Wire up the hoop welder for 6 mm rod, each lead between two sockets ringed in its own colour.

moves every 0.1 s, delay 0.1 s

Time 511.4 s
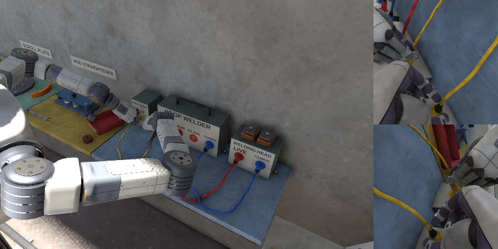C539 R469699484528584547414500551008t515530624i515563625m506543574r490540566l479539559e495641374 L439699502517583553415485551007t516469624i516439626m506457574r490460566l479461560e336626506

Rt500503500 Lt499497500i500505500
Ri500495500 Lt499497500i500506500
Rt500503500i501495500 Lt500496500i501506500
Rt500503500i501495500 Lt500496500i500501499
Rt500503500i501495500 Lt500498500i500500499
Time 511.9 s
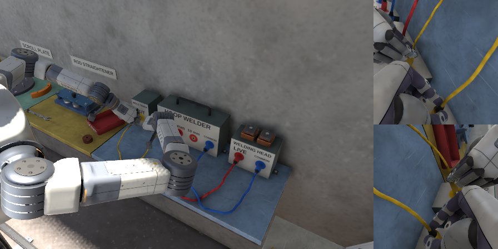C539 R469699484528584547414500551001t515534624i516557626m506543574r490540566l479539559e495641374 L439699502517583553415485551001t515466624i516444626m506457574r490460566l479461560e336626506

Rt500503501i500499500 Lt502487496i503516494m500500498r500500499l500500499
Rt501511497i502487495m500500499r500500499l500500499 Lt503474489i506530486m500500497r500500497l500500497
Rt503523490i505476488m501500497r500500497l501500497 Lt505464481i508539477
Rt504532483i507467481 Lt505464481i508538477m500500497r500500497
R503500503t504532483m500500497r500500497 L501501504m500500497r500500497l501500497
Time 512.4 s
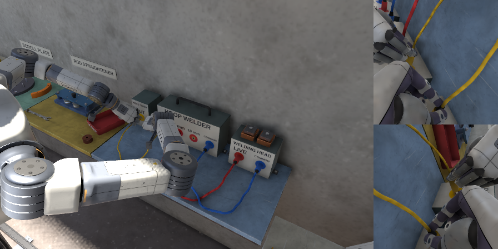C539 R469699484528584547414500551000t515536624i516554625m506543572r490540563l479539557e495641374 L439699502517583553415485551000t515464624i517447626m506457571r490460563l479461557e336626506

R505500505501501499500t504533483i507467480m500500497r500500497l501500497 L502501508i508538477m500500497
R509499508t505535482i508465479m500500497 L504501513501499500500t505464481i508539476m500500497r500500497
R511499511i508464478m500500497r500500497 L506501517m500500497r500500497l500500498e506496501
R513500514t504536481m500500497r500500497l500500498 L507501521502499500500e506496501
R515501516501502499500m500500497 L508502524502499500500i508540476m501500497r500499497l500500498e505496501
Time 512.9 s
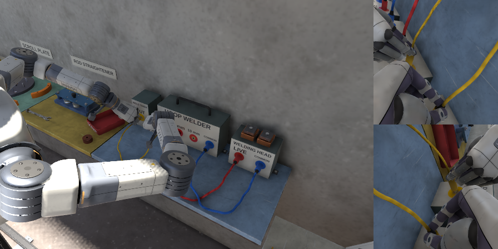C539 R469699485528584547414500551000t517536624i517554625m506543567r490540560l479539554e494642375 L439699503517583553415485551000t517463624i517446626m506456567r490460559l479461554e337625506

R516502517 L509502525
R515502516i507462477m500500497r500501498l500501499 L508504522i508542475m500500497l500499498
R513501512 L506502519
R514501513 L507503520i508544474m500499498r499499499
Rm500501499r499501499l500501499
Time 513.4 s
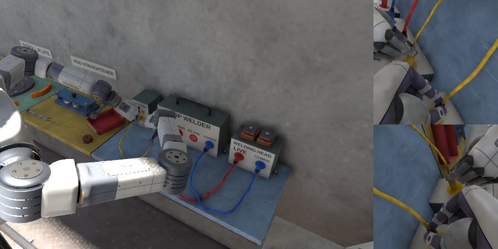C539 R471699487529583547415500552000t517538623i517555626m506543564r491541557l479540552e493642377 L440698505517583554415485551000t517460623i517443627m506456563r490459557l479460551e338625506

Lr499499499l500499500
L506504520
R513502512501501499500m500501499r500502499l500501499
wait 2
R512502511 L505504517
R510502509 L505504514
R508502507 L504504511501499500500
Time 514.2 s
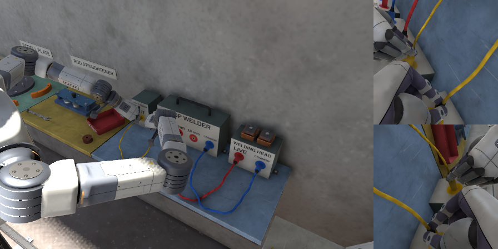C539 R471699487529583547415500552000t518538623i518555626m506545562r490543556l478542551e493642377 L440698505517583554415485551000t518460623i517443627m507455563r490458556l478459551e338625506

R506502505500500500500 L502504508
R504502503 L501503505500500500500
R502502501 L500503502
R500502500 L500503499
R499502499500500500500 L499503497500500500500
